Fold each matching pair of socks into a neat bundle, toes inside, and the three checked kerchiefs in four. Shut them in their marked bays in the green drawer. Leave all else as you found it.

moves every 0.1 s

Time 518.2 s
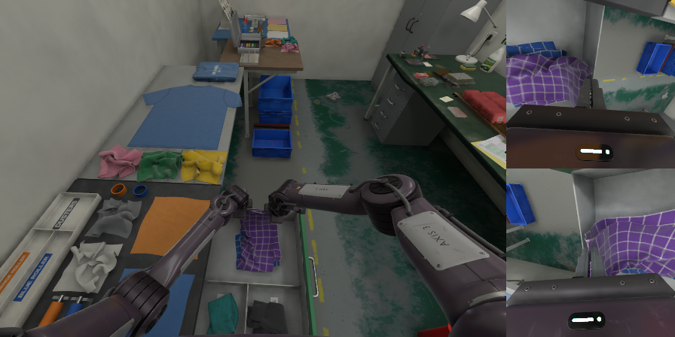C549 R522702364497593538494537407003e566585302 L491695366506592538502462593002e445620268 E500549

hold
hold
hold
hold
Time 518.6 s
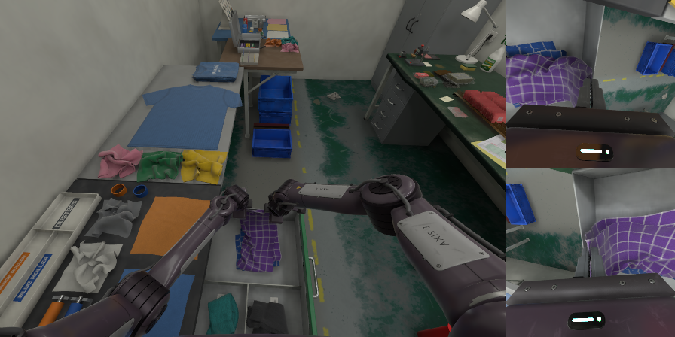C549 R522702364497593537494537407003e566585302 L491695366506592538502462593002e445620268 E500549

R500488491 L499488491
R500477484 L499477484
R499472481e518479505 L499473480
R499473481 L499473481
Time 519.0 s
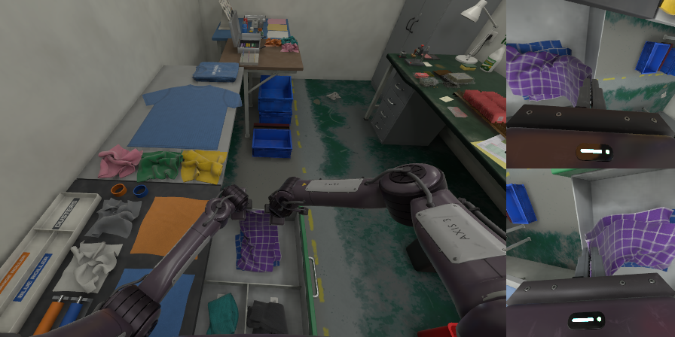C549 R522693358496592538494538408003e573579303 L491686360506592538502462593002e441623262 E500549

R499473482 L499474482
R499474482 L499475482
R499474482 L500474482
R500475481 L499474482
